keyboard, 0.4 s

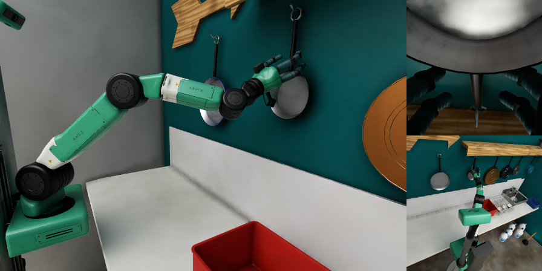R 276 -96 739, 76 -53 38, -45 0 89, 62, tips 19 -40 145, 18 38 146, -18 38 146, -18 -36 146. Camera 572, 0 20 98, 100 -1 0

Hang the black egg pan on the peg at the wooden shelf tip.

> a50 f6 s30 x2 thumb 0 1 0 index 0 -1 0
